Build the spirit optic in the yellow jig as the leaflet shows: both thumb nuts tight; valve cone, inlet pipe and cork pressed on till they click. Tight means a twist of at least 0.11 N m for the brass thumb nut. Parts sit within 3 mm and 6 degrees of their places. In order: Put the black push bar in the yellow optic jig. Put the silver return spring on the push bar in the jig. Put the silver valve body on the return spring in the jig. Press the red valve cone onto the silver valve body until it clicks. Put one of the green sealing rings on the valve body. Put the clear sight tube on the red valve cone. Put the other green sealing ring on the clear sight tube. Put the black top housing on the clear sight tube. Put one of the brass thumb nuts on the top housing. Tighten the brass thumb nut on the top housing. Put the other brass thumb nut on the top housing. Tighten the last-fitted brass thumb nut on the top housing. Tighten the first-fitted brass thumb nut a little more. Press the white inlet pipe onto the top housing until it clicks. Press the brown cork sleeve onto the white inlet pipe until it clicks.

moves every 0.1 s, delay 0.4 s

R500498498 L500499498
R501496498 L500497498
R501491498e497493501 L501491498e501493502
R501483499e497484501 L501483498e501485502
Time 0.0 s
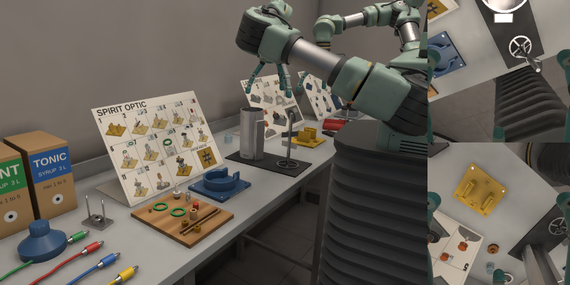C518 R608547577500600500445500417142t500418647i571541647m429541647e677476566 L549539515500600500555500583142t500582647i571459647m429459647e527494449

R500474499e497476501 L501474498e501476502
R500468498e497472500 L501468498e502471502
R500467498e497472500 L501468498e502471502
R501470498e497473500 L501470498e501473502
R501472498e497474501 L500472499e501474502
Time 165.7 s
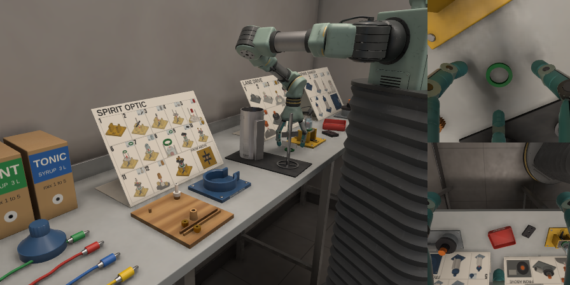C518 R717518609500600500406500467142t500418647i571541647m429541647e765446558 L580600566500600500578500437082t500551652i542476651m459476651e532501532

hold
hold
L500507499t500503494i501499493m499499493
L500513499t500499490i497502486m504502486
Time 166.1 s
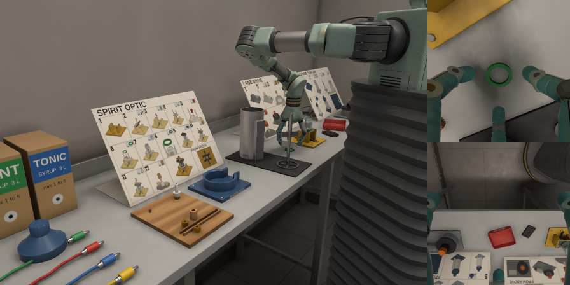C518 R717518609500600500406500467142t500418647i571541647m429541647e765446558 L580600566500600500578500437061t500538648i534480648m466481648e532501532

L500512498t500496487i496502487
Lt500493493i500500499m500500499
L500501499t500492497i491505498m508505498
Lt500503502i499501498m501501498
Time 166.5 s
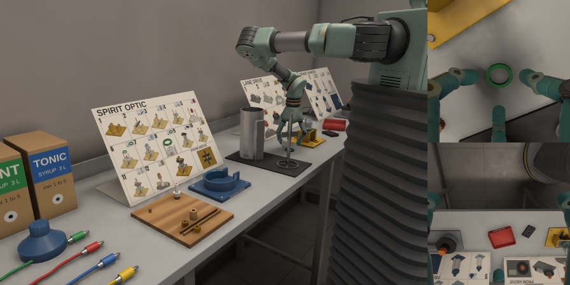C518 R717518609500600500406500467142t500418647i571541647m429541647e765446558 L580603566500600500578500437052t500536640i529483638m471483638e533503532

Lt500503499
Lt500502498
L500504498
L500511498t500498498m499499500
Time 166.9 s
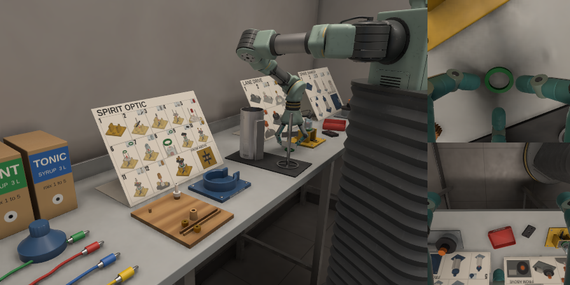C518 R717518609500600500406500467142t500418647i571541647m429541647e765446558 L580604566500600500578500437042t500531636i524486634m476486634e533504533

L501516498
L501517498
L500513498
hold
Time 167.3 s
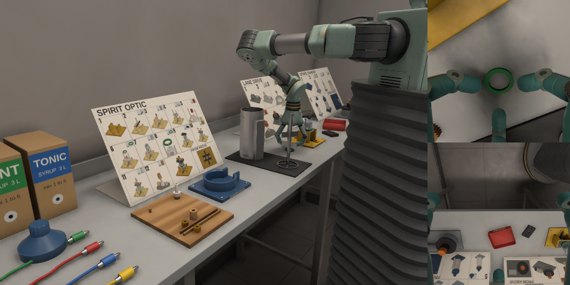C518 R717518609500600500406500467142t500418647i571541647m429541647e765446558 L580605566500600500578500437045t500531633i526485633m474485633e533505533

hold
hold
Lt500499500i498501500m502501500
Lt500497500i496502500m504503500
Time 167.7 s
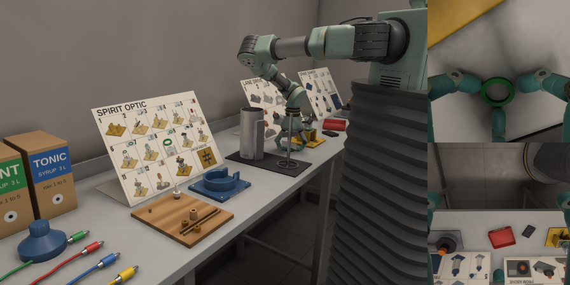C518 R717518609500600500406500467142t500418647i571541647m429541647e765446558 L580610566500600500578500437045t500531633i526485633m473485633e534509533

Lm504503500
Lt500495500i496502500m504503500
Lt500495500i496503500m505502500
Lt500495500i496503500m505502500
Li500500499m501500500
Lt500501499i498501498m502501498
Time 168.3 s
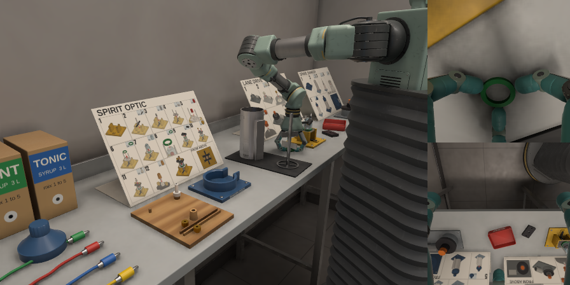C518 R717518609500600500406500467142t500418647i571541647m429541647e765446558 L580610566500600500578500437038t500528633i523486633m477487633e534509533

hold
L500495499i498501499
L500489499
L500482499t500499500
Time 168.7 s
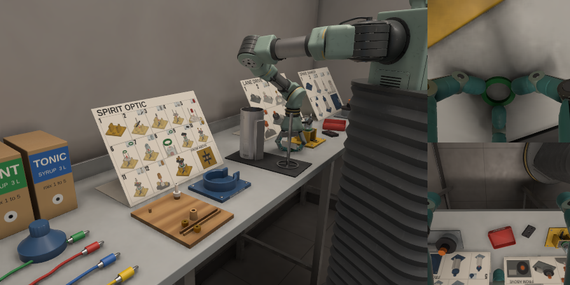C518 R717518609500600500406500467142t500418647i571541647m429541647e765446558 L580610566500600500578500437034t500525633i522487633m478488634e534509533

L500477499t500499500
L500481499
hold
L500496498m502501500
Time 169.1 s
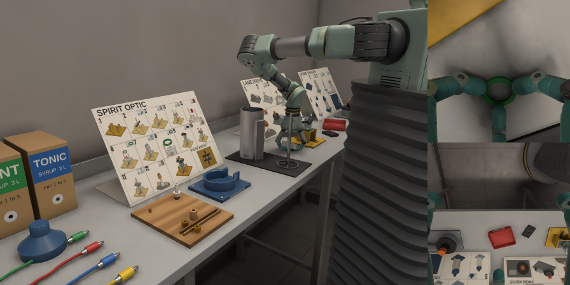C518 R717518609500600500406500467142t500418647i571541647m429541647e765446558 L580608566500600500578500437033t500526632i521488632m479488632e533507533

hold
hold
L501489500
L502477501
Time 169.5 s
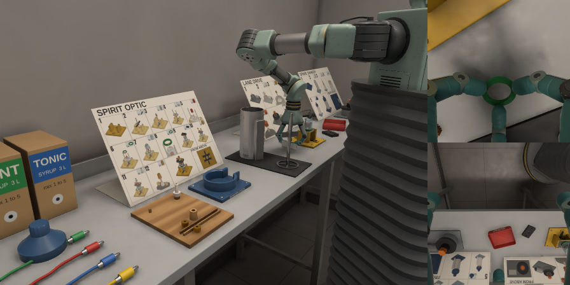C518 R717518609500600500406500467142t500418647i571541647m429541647e765446558 L580603566500600500578500437033t500526632i521488632m479488632e533504532

L507463507
L513454514
L523451525500501500500
L532451534
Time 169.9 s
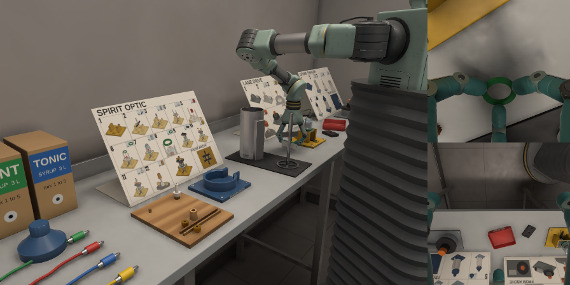C518 R717518609500600500406500467142t500418647i571541647m429541647e765446558 L580601566500600500578500437032t500526632i521488632m480489632e532501532

L537453540499502500500e533470531
L539454542e538472532
L536461539i499501500e536478528
L532470533500501499500e533486524
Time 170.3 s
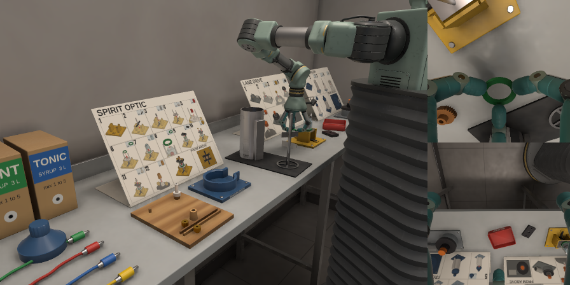C518 R717518609500600500406500467142t500418647i571541647m429541647e765446558 L587584574500600500578501437032t500526632i521488632m480489632e537491537

L524489525
L517506518
L509519510501501500500
L504522504
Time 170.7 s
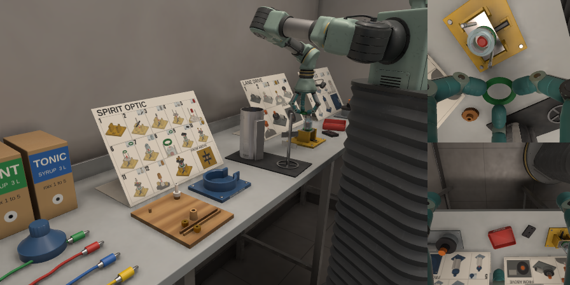C518 R717518609500600500406500467142t500418647i571541647m429541647e765446558 L600570588500600499577500436032t500526632i521488632m480489632e550483547

L501516500
hold
hold
hold
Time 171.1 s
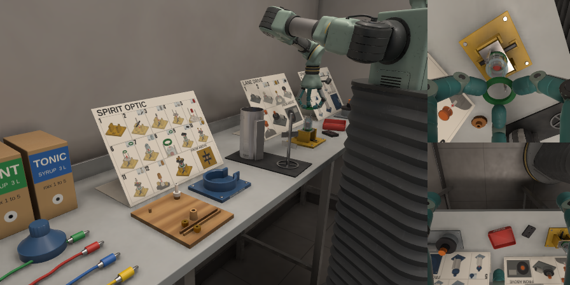C518 R717518609500600500406500467142t500418647i571541647m429541647e765446558 L605574593500600500576500435032t500526632i521488632m480489632e555486552

L499503499
L498507499
L498512499
L498514499
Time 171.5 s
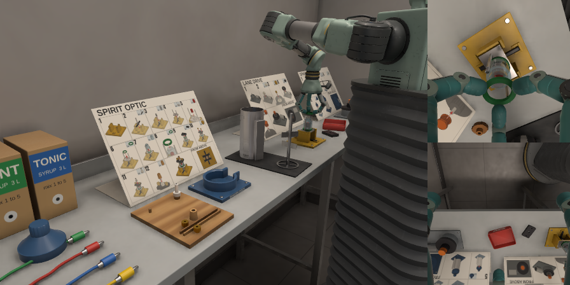C518 R717518609500600500406500467142t500418647i571541647m429541647e765446558 L605577593500600500576500435032t500526632i521488632m480489632e556488552

L499513499
L499510498
L500508498
L500507498
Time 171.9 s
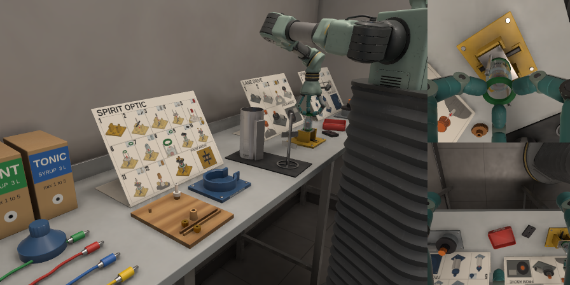C518 R717518609500600500406500467142t500418647i571541647m429541647e765446558 L605580593500600500576500435032t500526632i521488632m480489632e556490553

hold
hold
hold
L499499498
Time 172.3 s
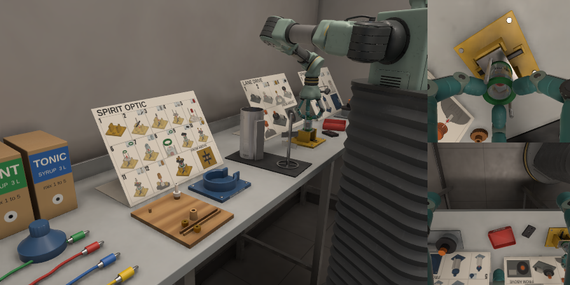C518 R717518609500600500406500467142t500418647i571541647m429541647e765446558 L605584593500600500576500435032t500526632i521488632m480489632e556493553

hold
Li499500500
Lm501500500
Lt500501500i501500500m499500500
Lt500503500i502499500m498499500
Lt500504500i503498500m497498500
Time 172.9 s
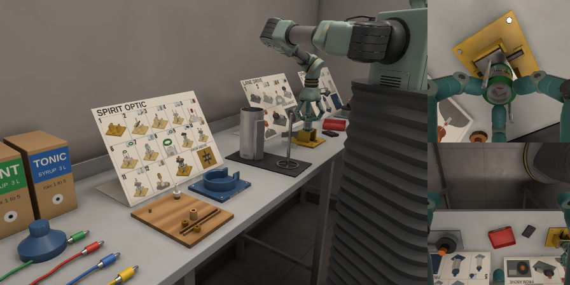C518 R717518609500600500406500467142t500418647i571541647m429541647e765446558 L605585593500600500576500435033t500526633i521488632m480489633e556493553

Lt500505500i505497500m494496500
Lt500503500i504497500
hold
L500498499
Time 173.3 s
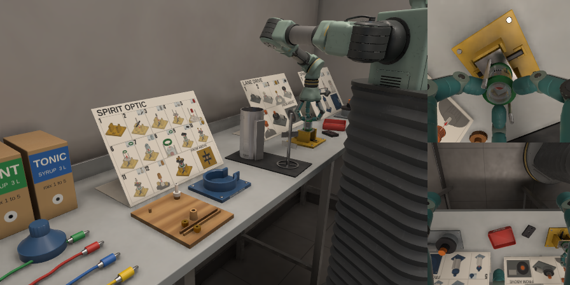C518 R717518609500600500406500467142t500418647i571541647m429541647e765446558 L605585593500600500576500435037t500528633i523488632m478488633e556493553

L500492499
L500485499
L499476498
L499471498
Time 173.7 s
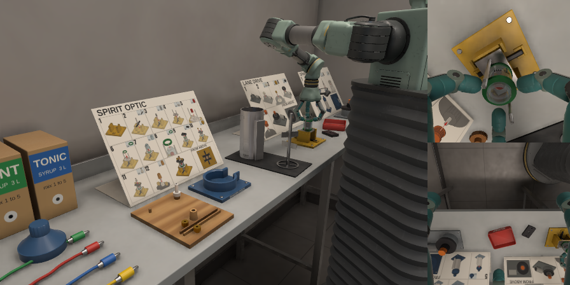C518 R717518609500600500406500467142t500418647i571541647m429541647e765446558 L605585593500600500576500435045t500531633i526485633m474485633e556493553

L499471498
L500476499
L500485499
L500493498
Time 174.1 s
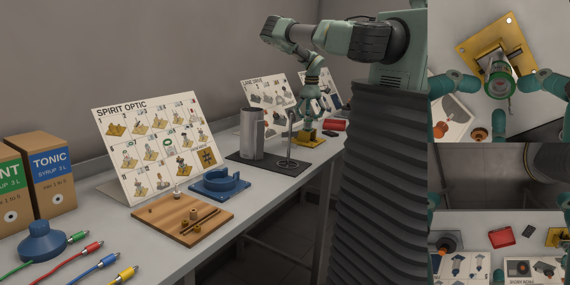C518 R717518609500600500406500467142t500418647i571541647m429541647e765446558 L605580593500600500576500435046t500531633i527485633m473485633e555489552

hold
hold
hold
Lt500502502i502499502m498499502
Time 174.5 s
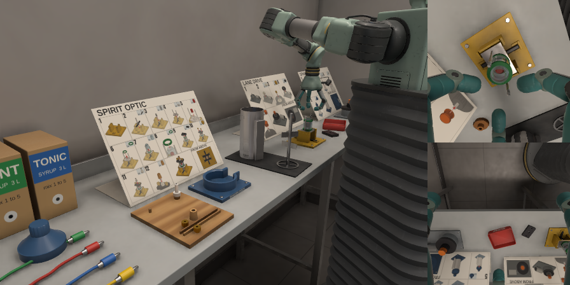C518 R717518609500600500406500467142t500418647i571541647m429541647e765446558 L605572593500600500576500435046t500531633i527485633m473485633e555485551

Lt500512510i511493510m489494510
Lt500531515i527484515m473484515
Lt500541512i536479512m464479512
Lt500538504i533481505m467481505
Li521488499m479488499
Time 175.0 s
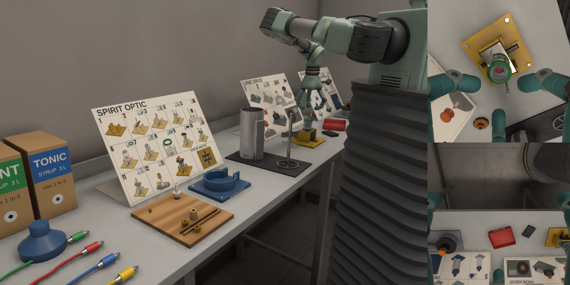C518 R717518609500600500406500467142t500418647i571541647m429541647e765446558 L605572593500600500576500435052t500534636i529483636m471483636e555485551

hold
hold
Lt500501500
L500493499t500488500i493504500m507504500
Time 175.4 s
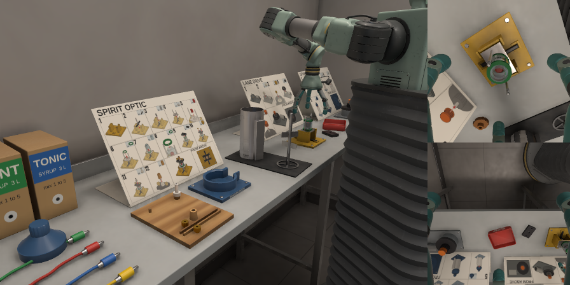C518 R717518609500600500406500467142t500418647i571541647m429541647e765446558 L605572593500600500576500435141t500579647i568461647m432461648e555485551

L501484500t500486500i489506500m510506500
L507478503500502500500i490506500m510506500
L514477508500505500500t500493500i491506500m509505500
L525486515500509500500t500495500i490506500m509505500
L535499523500513500500t500495500i490506500m510506500
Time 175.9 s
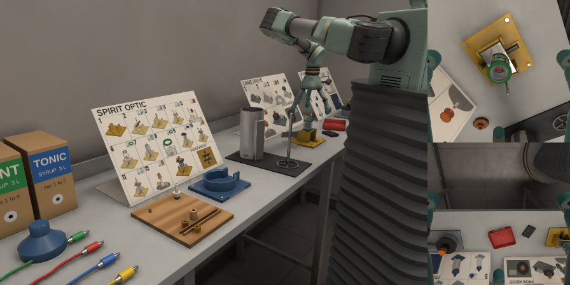C518 R717518609500600500406500467142t500418647i571541647m429541647e765446558 L605570593500600500576500435131t500572647i564463647m435463647e555483551

L545514528500516500500t500495500i490506500m509505500
L552522532500518500500t500494500i490506500m509505500
L553527533501519500500t500493500i490506500m510506500
L551531531501518500500t500492500i490506500m510506500
